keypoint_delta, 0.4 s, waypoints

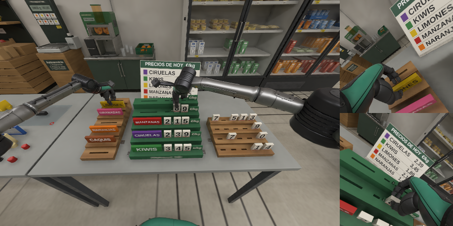R 29 360 471, -4 100 6, 1 -6 100, 12, tips 14 33 124, 24 59 125, 6 60 125, -10 43 56, -22 42 51. L -355 414 574, 0 100 7, 4 7 -100, 22, tips 15 -28 125, 24 -65 126, 7 -65 125, -10 -40 66, -22 -39 59. Base. Head 6 38. Camera 544, 0 67 75, 100 1 0

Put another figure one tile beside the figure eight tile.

R544470501499501490499500508t500495500i500506500m500505500r500498506l501498505 L500500500500500504500500495t500500500i500500500r500500500l500500500
